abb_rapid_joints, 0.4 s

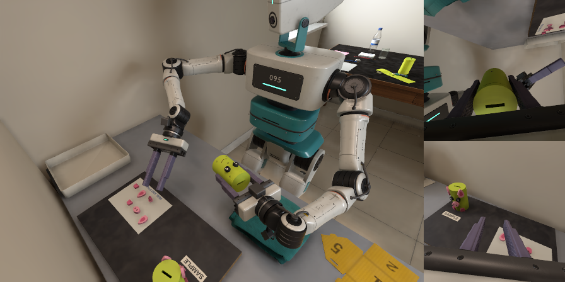R joints 91 40 -102 99 -144 39 69, 671 -97 173, 78 33 -53, 37 -93 -3, 44. L joints 42 24 -24 70 -63 95 105, 481 65 191, -26 -96 -14, 97 -26 -2, 69. Torso joints 327. Base. Camera 848 382 715, -54 -57 -62, -70 71 -5
T_ROB_R: MoveAbsJ [90.9,39.6,-102.4,98.7,-144.4,39.1,69.4], vmax, fine, tool0;
T_ROB_R: g_MoveTo 44.0;
T_ROB_L: MoveAbsJ [42.4,24.4,-23.6,70.3,-62.7,94.8,104.7], vmax, fine, tool0;
T_ROB_L: g_MoveTo 68.9;
Set_torso [327.0];
Set_base [0.0,0.0,0.0];

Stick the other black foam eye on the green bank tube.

T_ROB_R: MoveAbsJ [80.9,35.0,-101.5,88.3,-158.0,46.8,83.1], vmax, fine, tool0;
T_ROB_L: MoveAbsJ [42.6,24.6,-23.6,70.7,-62.7,94.7,104.2], vmax, fine, tool0;
T_ROB_L: g_MoveTo 65.0;
Set_torso [322.9];
Set_base [-0.1,0.0,0.0];
